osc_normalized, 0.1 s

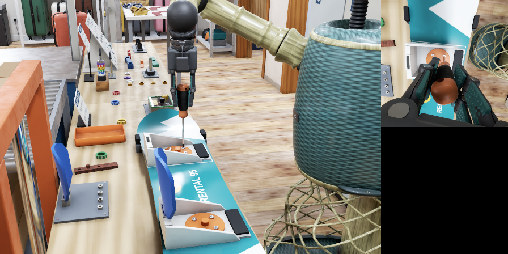R 563 89 215, -1 0 -100, -100 2 1, 30. Base. Camera 570 1203 600, -2 -92 -39, -100 2 0

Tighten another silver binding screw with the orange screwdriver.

[-0.002, 0.006, 0.031, 0.001, 0.005, 0.016, 0.62, 0.000, 0.000, 0.000]
